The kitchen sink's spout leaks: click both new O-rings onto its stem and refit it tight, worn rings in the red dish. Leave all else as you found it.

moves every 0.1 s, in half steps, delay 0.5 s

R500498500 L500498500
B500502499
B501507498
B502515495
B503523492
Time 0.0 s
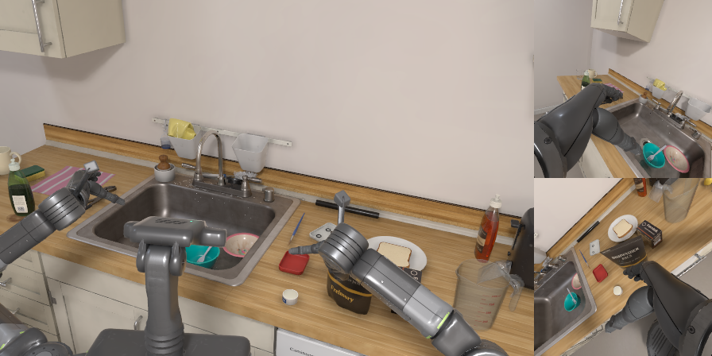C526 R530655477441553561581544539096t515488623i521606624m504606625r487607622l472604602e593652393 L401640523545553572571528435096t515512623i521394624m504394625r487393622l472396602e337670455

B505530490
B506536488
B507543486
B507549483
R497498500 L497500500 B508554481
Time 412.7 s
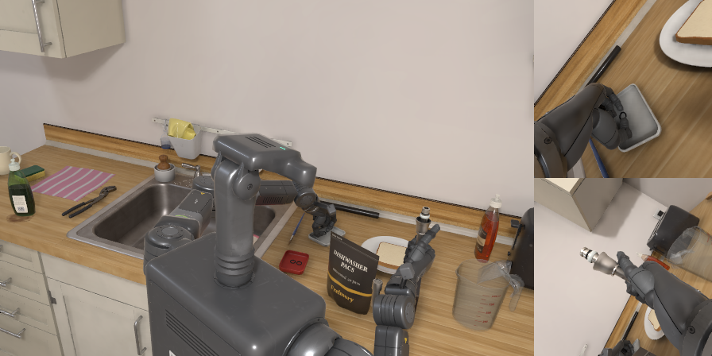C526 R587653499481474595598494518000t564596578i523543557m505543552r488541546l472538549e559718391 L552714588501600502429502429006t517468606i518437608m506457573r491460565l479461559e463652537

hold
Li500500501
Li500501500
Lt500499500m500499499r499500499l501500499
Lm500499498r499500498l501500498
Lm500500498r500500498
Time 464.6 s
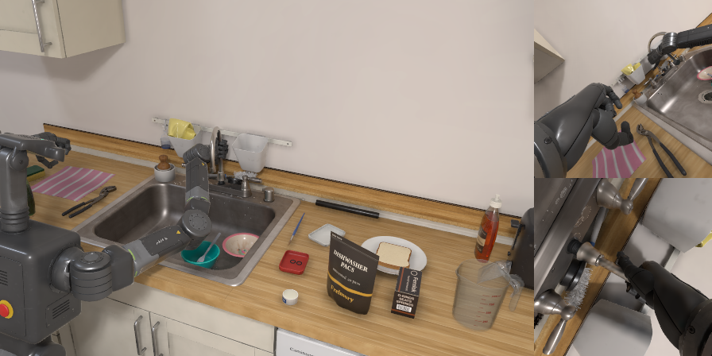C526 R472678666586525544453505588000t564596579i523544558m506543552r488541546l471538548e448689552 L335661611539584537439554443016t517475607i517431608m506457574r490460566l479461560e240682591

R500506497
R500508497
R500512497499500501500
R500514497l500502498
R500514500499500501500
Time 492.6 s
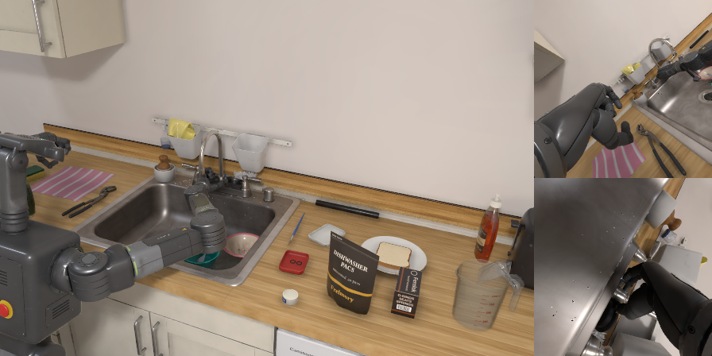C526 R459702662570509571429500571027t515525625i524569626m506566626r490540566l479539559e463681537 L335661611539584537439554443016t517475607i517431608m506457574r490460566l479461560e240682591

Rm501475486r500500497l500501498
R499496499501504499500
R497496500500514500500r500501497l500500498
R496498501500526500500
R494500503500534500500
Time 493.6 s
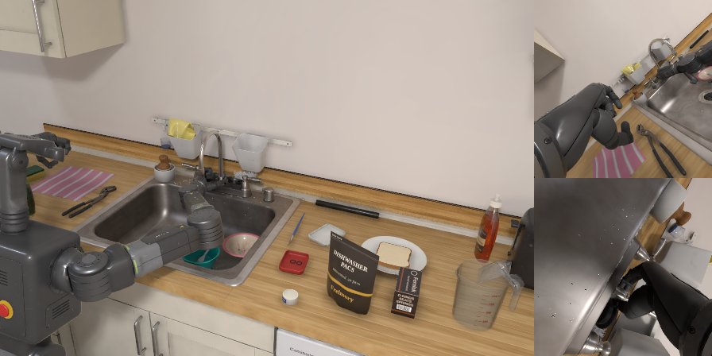C526 R459702662580508560440500580021t515529624i521566625m506564624r490541557l479540552e460680540 L335661611539584538439554443016t517475607i517431608m506457574r490460566l479461560e240682591

R499500501501520501500
hold
hold
R500500497500498500500t504541480i500477491m499481491r500501500
Rt501515496i501492498m499493498r500501500
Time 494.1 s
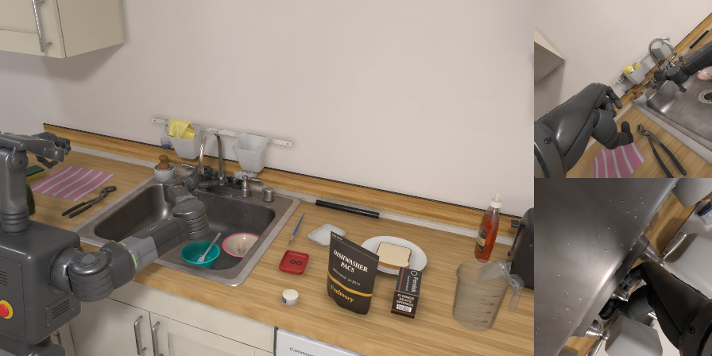C526 R459702663594508532467501595021t515529624i520566625m506563624r490542557l478541551e448680552 L335661611539584537439554443016t517475607i517431608m506457574r490460566l479461560e240682591

R500500497500498500500t500499500i499500500m499500500r500499500
R500500497500498500500t500499500i499501500m500501500r500499500
R501498496500496500500t500499500i499502500m501502500
R501498496500494500500t500500499i499502499m501502499
R503496494500480500500t500495499i500506500m500506500r500500501l500499501
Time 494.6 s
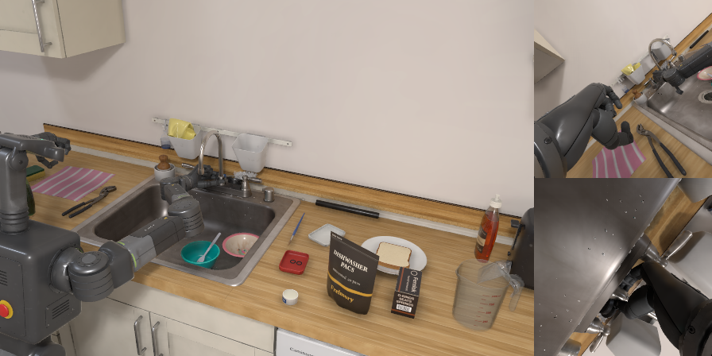C526 R459702663597508524475500597021t515529624i522566625m507564625r490543556l478542551e444681555 L335661611539584537439554443016t517475607i517431608m506457574r490460566l479461560e240682591

R504496493500464500500t500490499i501509500m500511500r500498503
R509496489500452500500t500492500i502507501m500507501r500499506l501498505
R507498487500448500500t500497500i502502500r500499504l501499504
R506498489501448501500t500501501i502498500l501499506
R506498492501454501500r500500502
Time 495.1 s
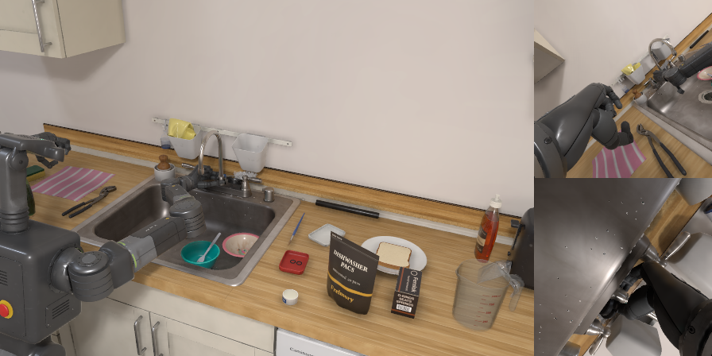C526 R458702663596508527473500596027t515525624i520569625m507566625r490542556l478542551e445681554 L335661611539584537439554443016t517475607i517431608m506457574r490460566l479461560e240682591

R506498494500472500500t500502500r500500502l500499503
R503498497500488500500r500500502
R499496499r500500502
R500496497500500500500r500500502
Rr500500502
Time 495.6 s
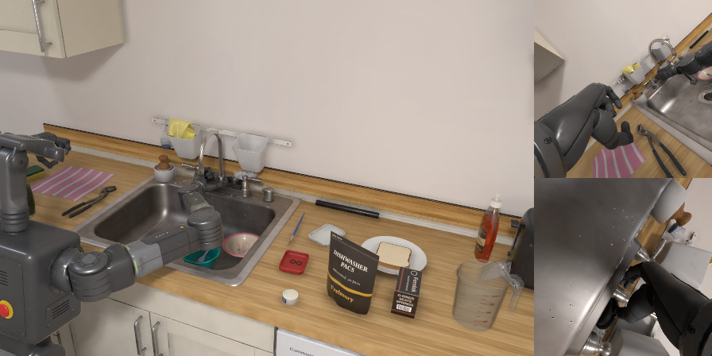C526 R459702662578508562438500578043t515517624i523576625m507575625r490540561l479540556e460681540 L335661611540584537439554443016t517475607i517431608m506457574r490460566l479461560e240682591

hold
Rt500502500i500497500m500497500
Rt500504500i500495500m500495500
Ri500495500m500494500
R500498497500502500500t500504500i500495500m500494500
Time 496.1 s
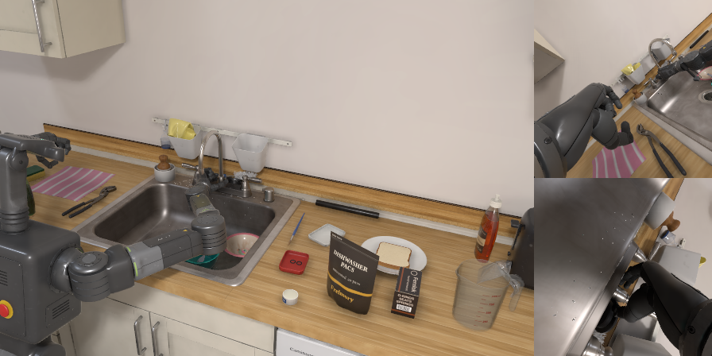C526 R459702662569509572428500569040t515519624i523575625m507575625r490540565l478539559e463682536 L335661611539584537439554443016t517475607i517431608m506457574r490460566l479461560e240682591

Rt500503500i500495500m500494500
Rt500503500i500499500m500494500
R501498499500502500500t500503501m500494500e497494503
Rt500504500m500499499e497494503
Rt502519494i499488497m499490495r500500499l501501499
Rt504539483i498478493m498480490r500500497l501501498
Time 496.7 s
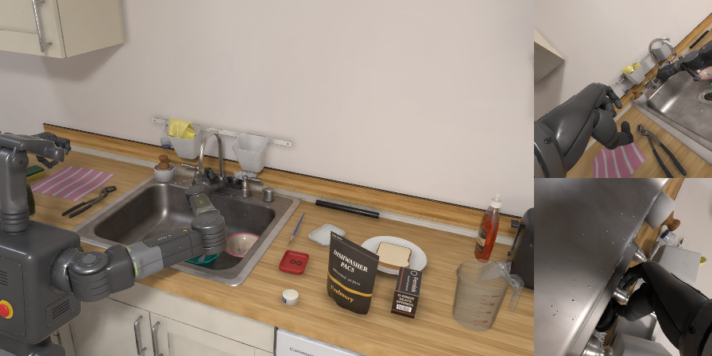C526 R459702662569509571428500570031t515523624i523569626m507568626r490540566l478539559e463682536 L335661611539584537439554443016t517475607i517431608m506457574r490460566l479461560e240682591

R500498497500502500500t507550470i496471488m498472485l501500497
Rr500500497l501500497
R500500497t507550469i493470487m499473485r500500497
Rm499475486r500500497l500500498
Rr500500497l500500498
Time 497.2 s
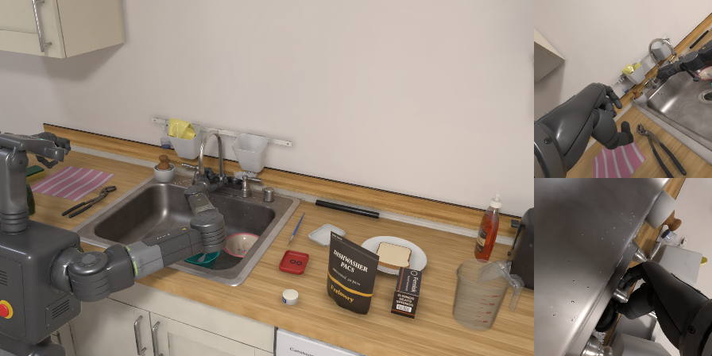C526 R459702662570509571429500571024t515527624i524567625m507564625r490540566l479539559e463681537 L335661611539584537439554443016t517475607i517431608m506457574r490460566l479461560e240682591

R500502497500502500500
R500500497500504500500m499473485r500501497l500501498
R500500500500514500500
R499500501500526500500
R497502503500536500500t506550469r500501499l500501499
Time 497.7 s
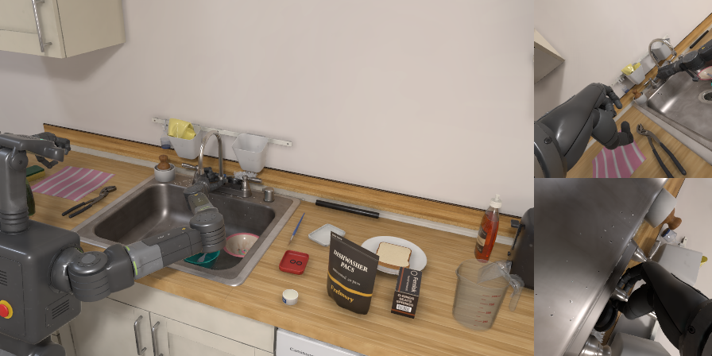C526 R459702662571508570430500571020t516528624i523565625m506562625r490540561l479539555e462681537 L335661611539584537439554443016t517475607i517431608m506457574r490460566l479461560e240682591

R496502504500540500500
R497502503500540500500e451498550
R497502503500540503500r499501499l500501499
R499502504500538503500
R500502503500534500500
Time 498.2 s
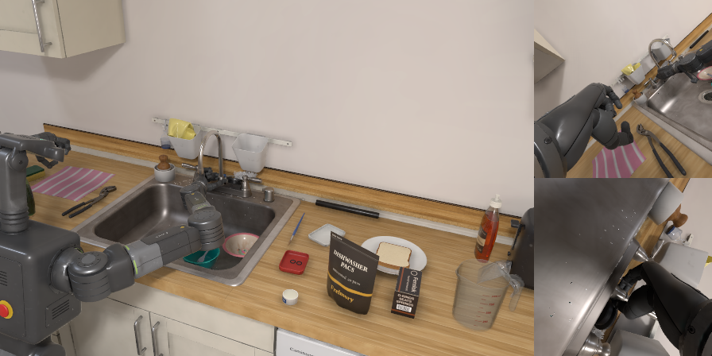C526 R459702662577508563437500578020t516529624i521565625m507562625r490541557l479540552e460680540 L335661611539584538439554443016t517475607i517431608m506457574r490460566l479461560e240682591

R500502500500520500500
hold
hold
Rt503542480i500478492m498479490r500501500
Rt500515496i500492498m499492497
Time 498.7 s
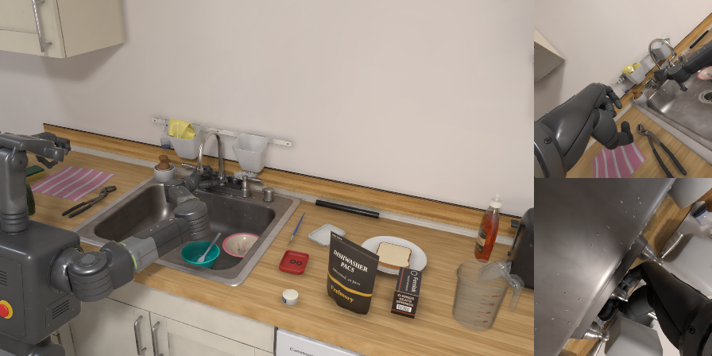C526 R458702663594509533467500594020t516528624i521565625m507562625r490542556l478542551e448680552 L335661611539584537439554443016t517475607i517431608m506457574r490460566l479461560e240682591

R501502496500500500500t500499500i499500500m502500500r500499500
R501500496500498500500t501499500i499501500m504502500r500499500
Rt500499500i499502500m502502500
R501498496500496500500t500499499i500502499m501502499
R503498494500480500500t500495499i500505499m501505499r500500501l500499501
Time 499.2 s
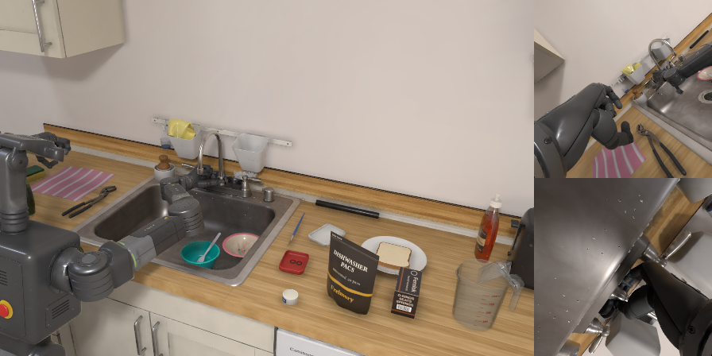C526 R458702663596508525475500597020t516528624i521565625m504562625r490542556l478542551e444681555 L335661611539584537439554443016t517475607i517431608m506457574r490460566l479461560e240682591

R503498492500464500500t500491500i502512500m500511500r500498503
R507496487500452500500t500494500i502509500m500508500r500499506l501498505e564490443
R506496489500446500500t500498500i502503500r500499504l501499503e560492441
R506496489500448500500i502497500r500500503l501499506
R506498492500454500500r500500502
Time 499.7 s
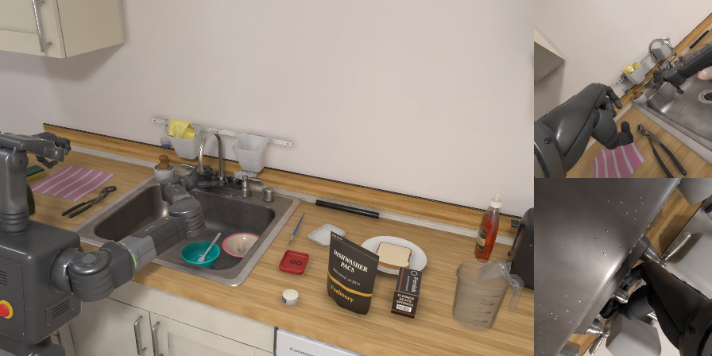C526 R458702663596508527473500596027t516525624i520568625m507566626r490542556l478542551e445681554 L335661611539584537439554443016t517475607i517431608m506457574r490460566l479461560e240682591

R503498494500472500500r500500502l500499504
Rr500500502
Rt500501500r500500502
Rr500500502
Rt500502500i500498500m500498500
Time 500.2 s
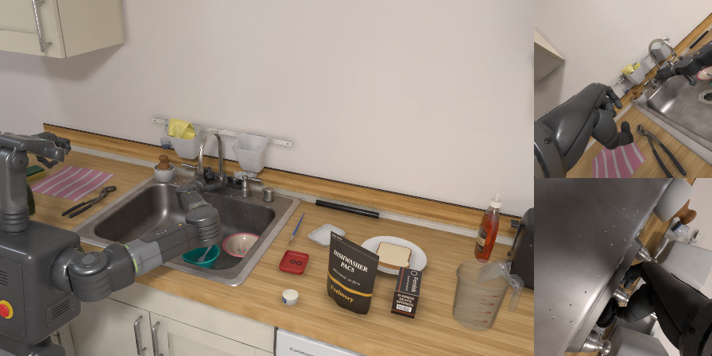C526 R459702662578508562437500578042t515518624i523576625m507575625r490540562l479540556e460680540 L335661611540584537439554443016t517475607i517431608m506457574r490460566l479461560e240682591

Rt500504500i500496500m500496500
Rm500496500
Rt499504500i500496500m500496500
Ri500496500m500496500
Rt500503500i500496500m500496500
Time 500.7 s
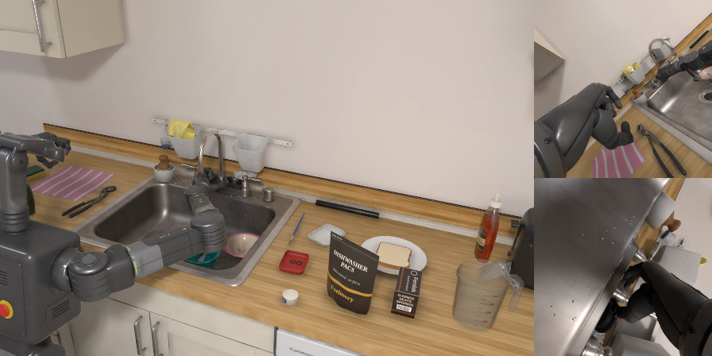C526 R459702662570508571428501570041t515519624i524575625m507575625r490540565l478539560e463681537 L335661611539584537439554443016t517475607i517431608m506457574r490460566l479461560e240682591

R500498497500502500500t500503500i500496500m500496500
Rt500503500i500501500m500496500
Rt500500501m500496500
Rt500499500i500499500m499500500
R501498499501502501500t502521494i498489497m499491496r500500499l501500499
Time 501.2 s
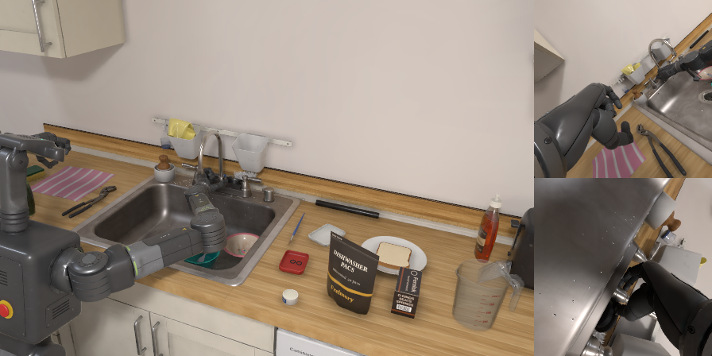C526 R459702662570508571428501570030t515524624i524569625m507569625r490540566l478539560e463681537 L335661611539584537439554443016t517475607i517431608m506457574r490460566l479461560e240682591

Rt505540482i497479493m499481491r500500497l501500497
R501498499500502500500t508551470i496472488m499474486
Rr500500497l501500497
Ri499472489m499474486r500500497l501501497
Ri504472489
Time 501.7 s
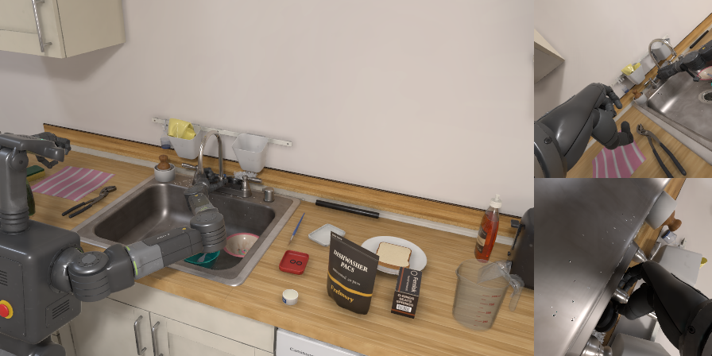C526 R459702662570508571429501570027t515525625i524569625m507565625r490540566l478539560e463681537 L335661611539584537439554443016t517475607i517431608m506457574r490460566l479461560e240682591

R499496499501504501500t508549470r500500497l500500498
R497500500500514500500l500500498
R496498501500526500500t507549470i504472488r500501497l500500498
R496498501501534501500
R496498504501540501500
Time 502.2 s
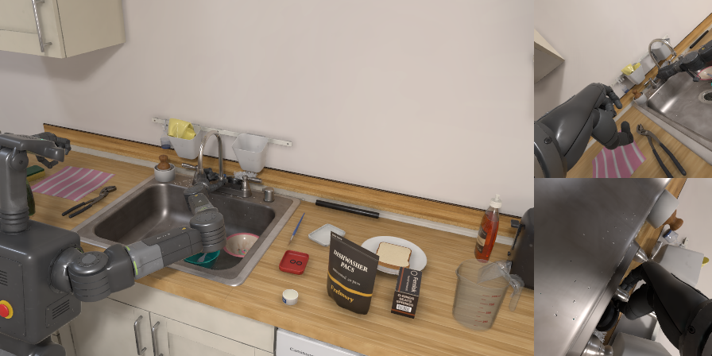C526 R459702662571508570430501571020t514529624i519566624m504563624r490540561l479539555e462681537 L335661611539584537439554443016t517475607i517431608m506457574r490460566l479461560e240682591

R497506503499542501500t505550469i496475489m500477487r500501499l500501499e450498552
R497506503499542501500i494476490m500478488
R500506503499538501500
R499506501499534499500r499501499l500501499
R500504500499522499500i499475490
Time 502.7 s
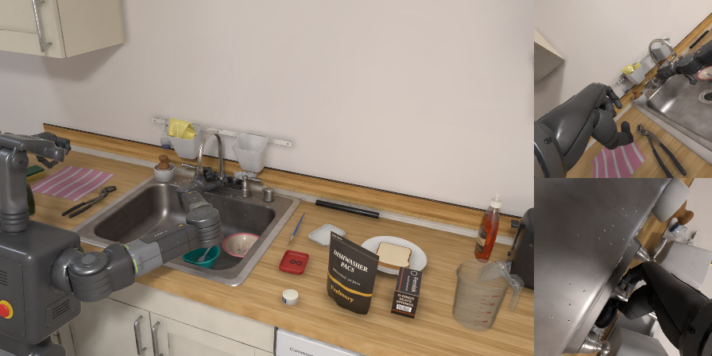C526 R459701662581508558442500581020t516529624i524565625m504562624r490540557l479540552e458680542 L335661611539584538439554443016t517475607i517431608m506457574r490460566l479461560e240682591

hold
hold
hold
Ri502474489r500501500
hold
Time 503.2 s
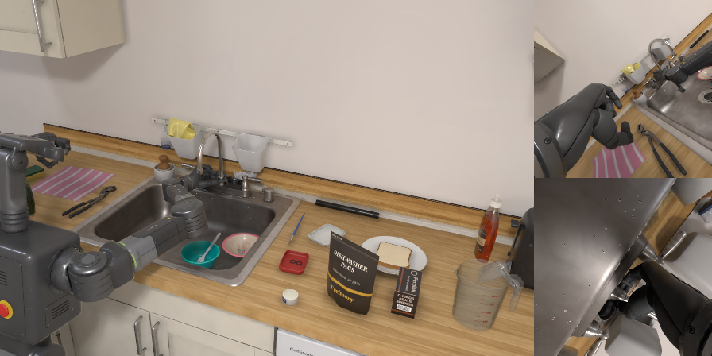C526 R458702663595509531469499595020t515528624i520564624m507562624r490541557l478541551e446680554 L335661611539584537439554443016t517475607i517431608m506457574r490460566l479461560e240682591

hold
R501500499500500500500i497476490m498478489
hold
hold
hold
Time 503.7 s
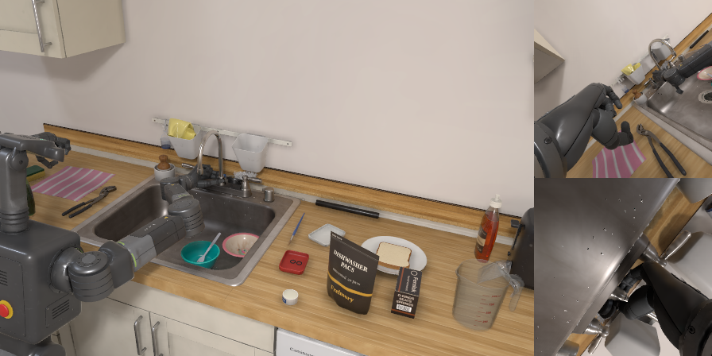C526 R458702663596508525474500597020t514528624i519564624m506561624r490542556l478541551e444681555 L335661611539584537439554443016t517475607i517431608m506457574r490460566l479461560e240682591

hold
R500498497500500500500
hold
hold
hold
R500502497499502501500t505542479i499481493m500484492
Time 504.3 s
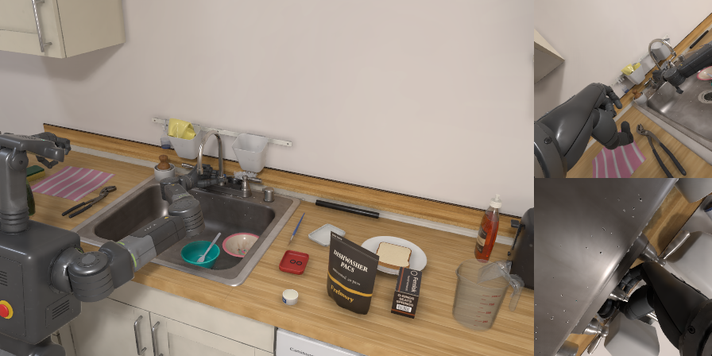C526 R458701663596508526474499597019t513528624i522564625m505561624r490543556l478541551e444681555 L335661611539584537439554443016t517475607i517431608m506457574r490460566l479461560e240682591

R501506496499504501500t501515496i500493498m500494498
R501506496499502501500t500499500i499500500m499500500
Rt500499500i499501500m499501500
Rt500499499i500502500m500501500
R503502494500496500500t501499500i500502500m500502500
R504500493500480500500t501495500i500505500m500505500r500499501l500499501
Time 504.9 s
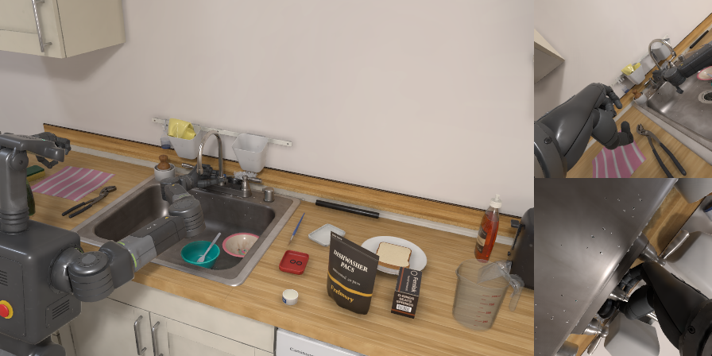C526 R458701663596508527473499596019t513528624i522564625m506561624r490543556l478541551e445680554 L335661611539584537439554443016t517475607i517431608m506457574r490460566l479461560e240682591

R504498490500464500500t502491500i501511500m500512500r500497503
R506496489500452500500t502495500i501509500m501510501r500498506l500499504
R506496489500448500500i501504500m501505501r500499504
R507496490500448500500t500501500i501498500r500500503l501499506
R506496492500454500500t500501500r500500502
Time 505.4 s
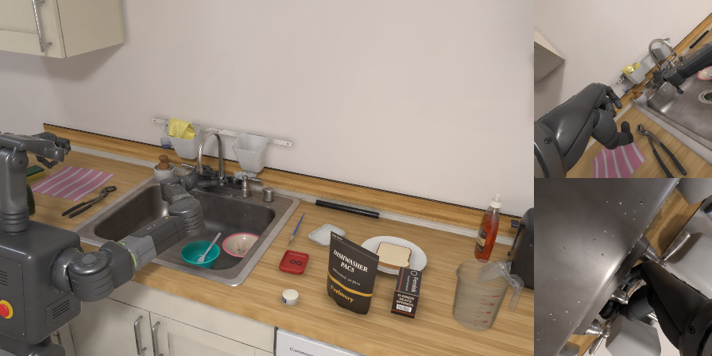C526 R458702663596508527473500596027t513524624i522567625m505564624r490543556l478541551e445681554 L335661611539584537439554443016t517475607i517431608m506457574r490460566l479461560e240682591

R504498493500470500500t500501500r500500502l501499504
Rr500500502
Rr500500502
Rr500500502
Rt500502500i500498500m500497500r500500502
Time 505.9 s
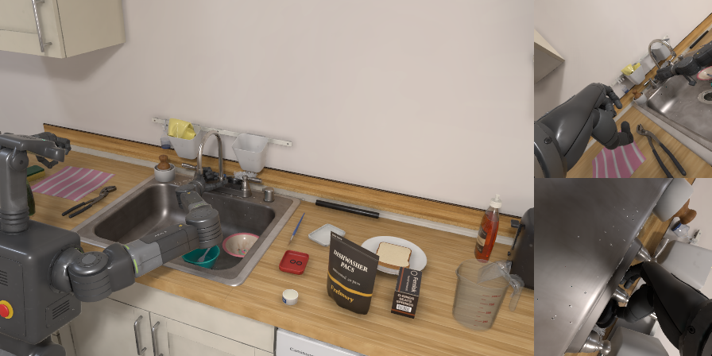C526 R459702662581508559441500581043t515518624i523577625m506575625r490540561l478540555e460681540 L335661611540584537439554443016t517475607i517431608m506457574r490460566l479461560e240682591

Rt500505500i500496500m500495500
R500498497500502500500i500496500m500495500
Rt500504500i500496500m500495500
Rt500504500i500496500m500495500
Ri500496500m500495500
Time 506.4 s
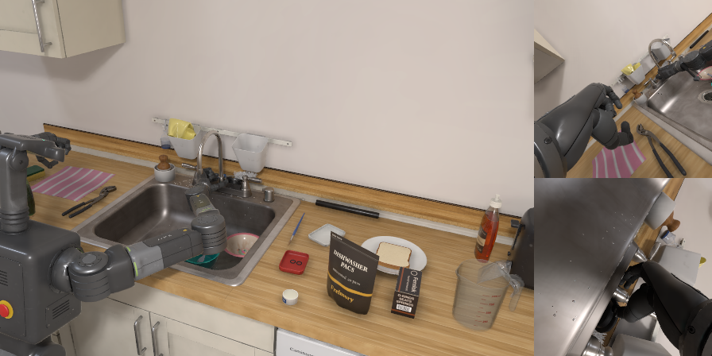C526 R459702662569508572428500569041t515519624i524574625m506575625r490540565l479539560e463682536 L335661611539584537439554443016t517475607i517431608m506457574r490460566l479461560e240682591

R501496499500502500500t500504500i500499500m500495500
Rt500501500m500499500
Rt502521494i498490498m500491496r500500498l500500499
Rt505540481i497480493m499481490r500500497l501500497
R500498497500502500500t507551469i496473488m498474485r500500497
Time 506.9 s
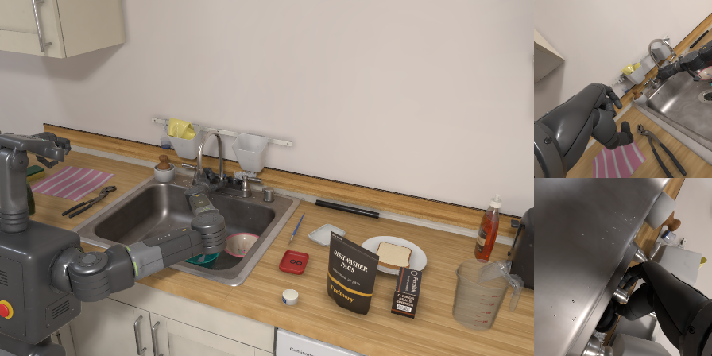C526 R459702662570509571428500570028t515525624i524569625m506567625r490540566l479539560e463682537 L335661611539584537439554443016t517475607i517431608m506457574r490460566l479461560e240682591

Rt507549471r500500497l501501497e497494503
Rt508549470i499472488m498473485r500500497l501500497
Ri502473489r500500497l500500498
R499500499501502501500r500500497l500500498
R500504497t505551469i492474490m499476487r500501497l500500498
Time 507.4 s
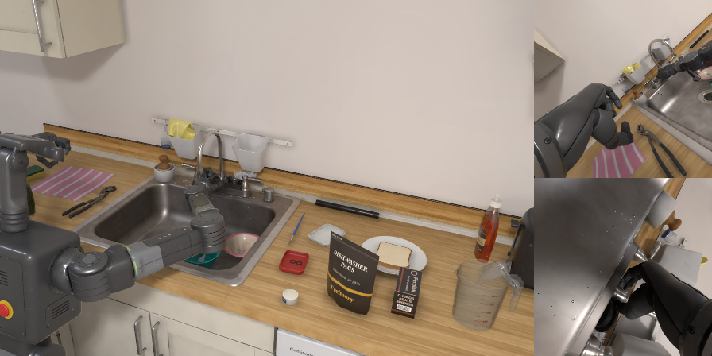C526 R459702662570509571429500570023t515528624i523567625m507564625r490540564l479539558e463681537 L335661611539584537439554443016t517475607i517431608m506457574r490460566l479461560e240682591

R501506496499504499500t504552467i489476490m499479488l500501498
R500504500499514499500
R499500501500528500500t507551468i496474489m500477488r500501498l500501499
R497500503499536501500
R499502504499540501500
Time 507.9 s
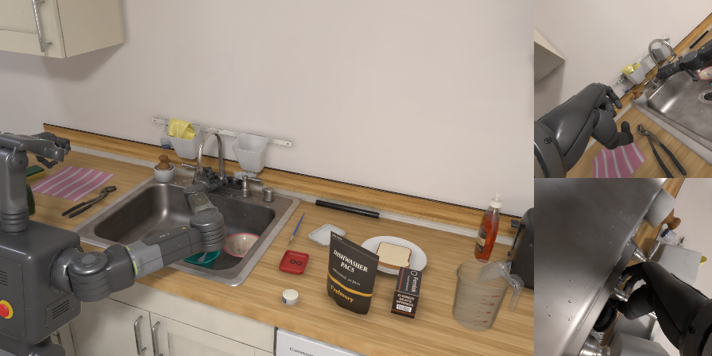C526 R459701663571508570430500571021t518527624i531564624m506561624r490540560l479539554e462681537 L335661611539584538439554443016t517475607i517431608m506457574r490460566l479461560e240682591

R501504504500532500500t507549469r499502499l500501499
R503504503500522500500e471496528
R504504501499518501500
R506504500499516501500
R507506501500516500500
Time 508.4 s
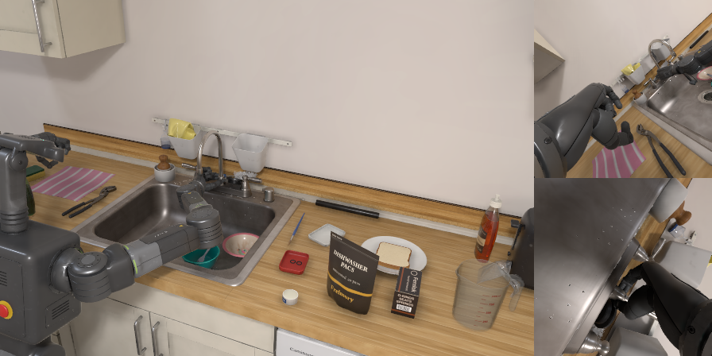C526 R458701662581508558441500581019t515529624i519565624m508562624r490541557l479540552e459680542 L335661611539584538439554443016t517475607i517431608m506457574r490460566l479461560e240682591

R511506506500518500500t511545473m497476486
R513506507499524501500
R513506507499528501500
R513504504500520500500
Rt512540477i502482492m500480488
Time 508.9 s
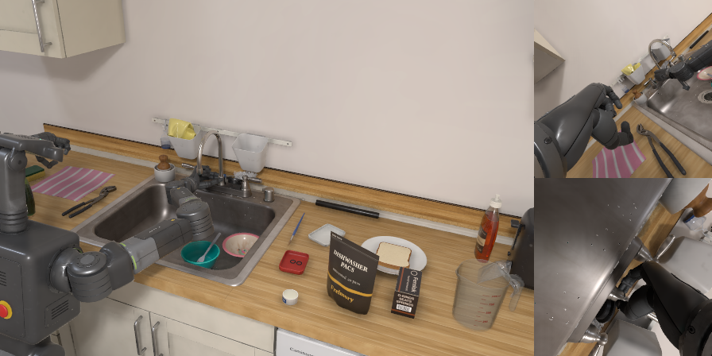C526 R457701662590508542458500591015t511532622i519562624m508562625r490543556l478541551e452679549 L335661611540584538439554443016t517475607i517431608m506457574r490460566l479461560e240682591

Rt511534482i502485494m500483490
R521508502499502501500t509530485i502487495m501485492r500500501l500500501
R521510502t508526489i501490496m501488494
Rt506521491i501492497m500490495r500499502
Rt505516494i500495498m499493496l501499501
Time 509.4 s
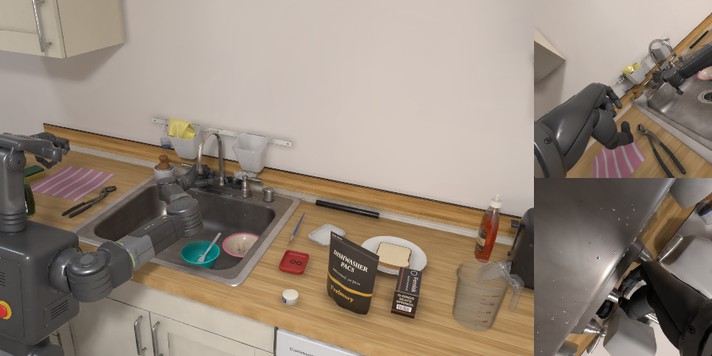C526 R456701663596508526474499597008t509537621i518559623m505560624r490543556l478541551e444681555 L334661611540584538439555443016t517475607i517431608m506457574r490460566l479461560e240682591

R504502501500500500500t505511497i500498499m500495498r500499502l501499502
Rt504506499i501500500m500498499r500500502l501499502
Rt503499501i501502501m500500499r500500502l501499502
Rt503498501i501504501m500502500r500499503l501499502
R501498499500500500500t503499501m500502501l500500502
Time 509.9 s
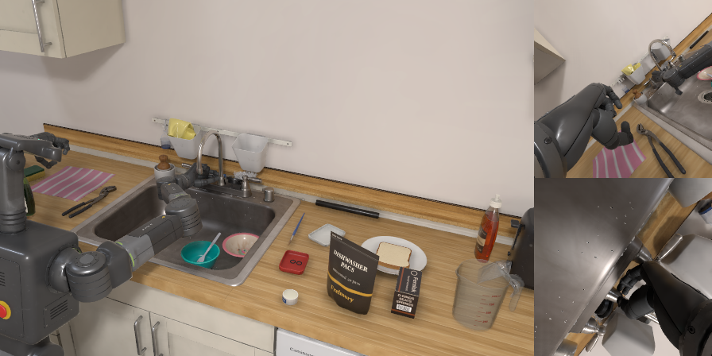C526 R456700663596507525475499597008t512536621i522560623m506559624r490542557l478541552e443681555 L334661611540584538439555443016t517475607i517431608m506457574r490460566l479461560e240682591

Rl500500502
R503498497t503503500i500499500m500498500r500500501
Rr500500501
hold
Ri500499500
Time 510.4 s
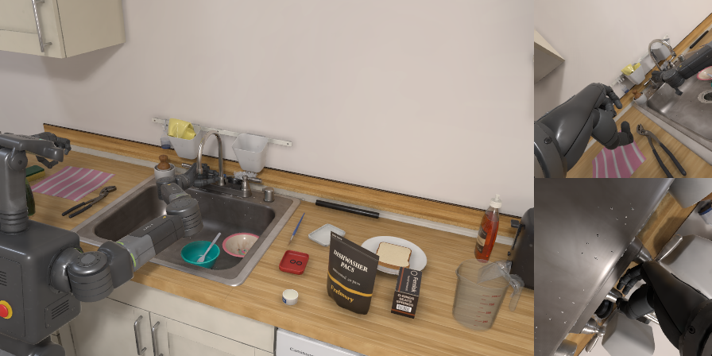C526 R455700663597507525475499597014t512533622i524563624m506560623r490541561l479540555e443680556 L335661611540584537439554443016t517475607i517431608m506457574r490460566l479461560e240682591

hold
R501498499
Rm500499500
Ri500499500
hold
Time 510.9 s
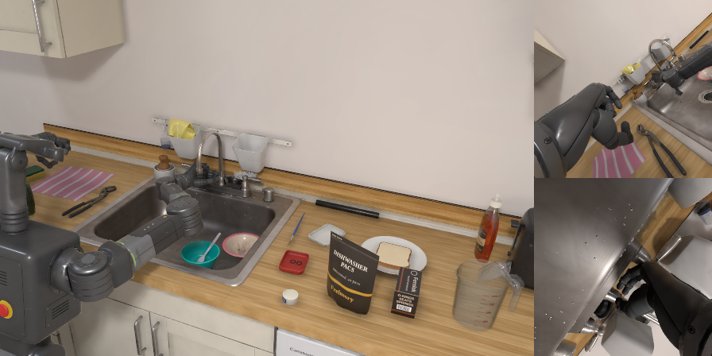C526 R455700663597507525475499597012t514533623i524562624m506559624r490541563l478540557e443680556 L335661611539584538439554443016t517475607i517431608m506457574r490460566l479461560e240682591

R503500497
R514506497499500501500t502499500i500503501m500504501r500500501l501500501
R524512499497500503500t501492501i500509501m500511501r500500502l500500502
R524512499t502487501i500512501m500515501r500500502
R520508500499498501500t503487502m500512501r500500502
R507502499i500505500l501500501
R500496494500494500500t500497500
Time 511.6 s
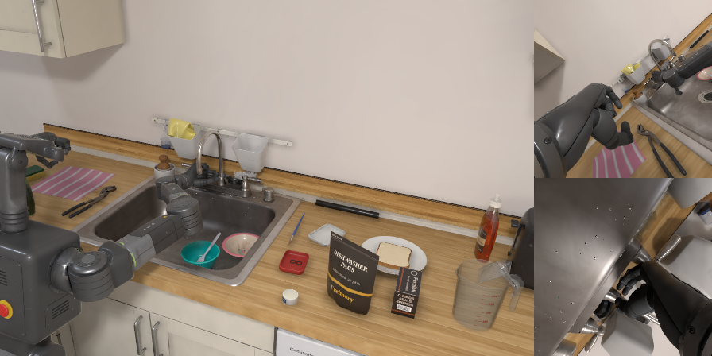C526 R455700663596507525475499597011t514533623i524561624m506558624r490541563l478540557e443680555 L335661611539584537439554443016t517475607i517431608m506457574r490460566l479461560e240682591

R500494492501480499500
R503496492501464499500t500501500
R507498490500452500500
R509498489499446501500
R507498487500448500500e554498441
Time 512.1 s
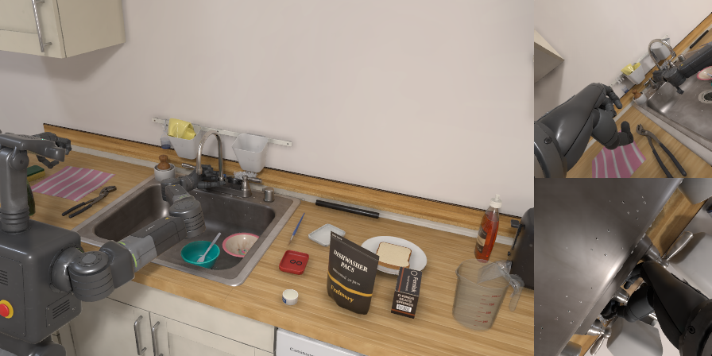C526 R459703663596509526474500596040t515519625i524574625m506574625r490541566l479539559e445681554 L335661611539584537439554443016t517475607i517431608m506457574r490460566l479461560e240682591

R504498490501456501500
R503498494500472500500
hold
R499498499500498500500
hold
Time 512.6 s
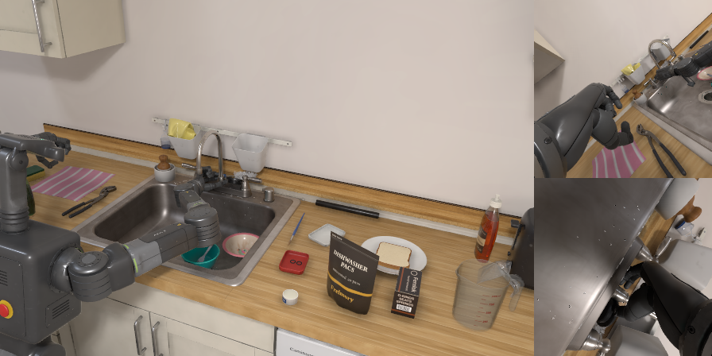C526 R459702662580508559441500580040t515519625i524574625m506574625r490541566l479539559e458680543 L335661611540584537439554443016t517475607i517431608m506457574r490460566l479461560e240682591

Rt500503500i500498500m500497500
Rt500506500i500495500m500495500
R501498499m500495500
Rt500505500i500495500m500495500
R501498499500502500500t500505500i500495500m500495500
Rt500502500i500495500m500495500
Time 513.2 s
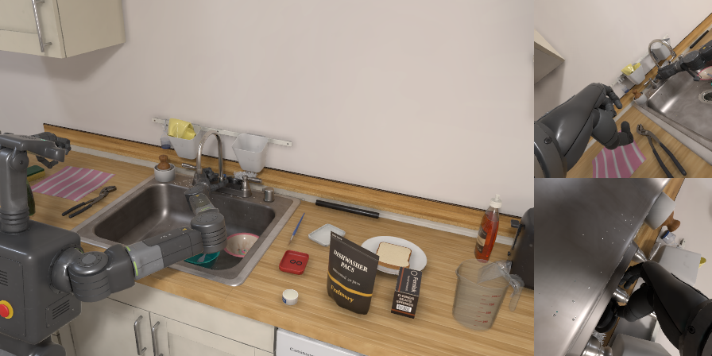C526 R459702662569508572428500569040t515519625i524574625m506574625r490541566l479539559e463681537 L335661611539584537439554443016t517475607i517431608m506457574r490460566l479461560e240682591

Rt500500499i500501500m500495500
R501498499500502500500t500503499i500498499m500499499
Rt502525493i498488497m500491496r500500499l500500499
R501498499t505543480i497478492m499481490r500500497l500500497
Rt508553468i496471488m498474486
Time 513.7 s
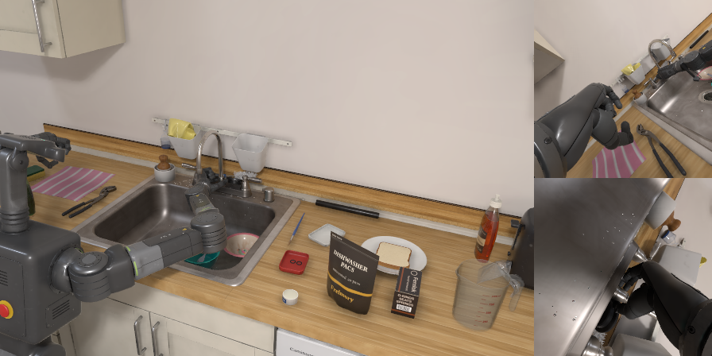C526 R459702662570508571428500570027t515526625i524568626m506567625r490541566l479539559e463681537 L335661611539584537439554443016t517475607i517431608m506457574r490460566l479461560e240682591

R499500499500502500500r500500497l501500497
R499502499i495471488r500500497
Rl501501498
Rr500500497l500500498
R500508497
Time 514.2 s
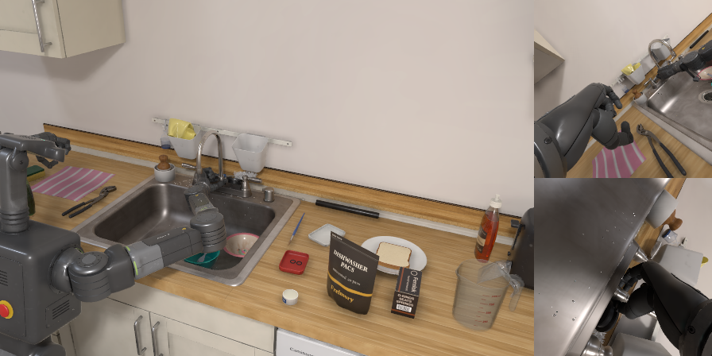C526 R459702662570508570429500571023t515528624i524567625m506565625r490541565l479539559e463681537 L335661611539584537439554443016t517475607i517431608m506457574r490460566l479461560e240682591

R500510497499502499500r500501497l500500498
R499508499497508500500
R499508499497512500500
R497508500499516499500t507552467i491471487r500501498l500501499
R496510499499518499500
